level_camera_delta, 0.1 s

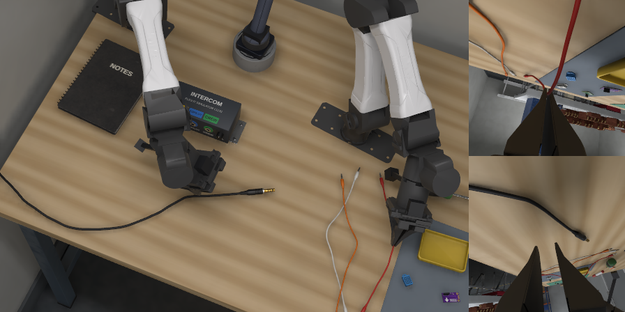R 1 1423 670, 52 84 -16, 40 -7 91, 21. L 402 1433 564, -15 67 -73, 99 6 -15, 3. Camera 1492, 5 89 46, 100 -5 0

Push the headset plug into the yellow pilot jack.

R513502505516529497500 L500500500500500500498
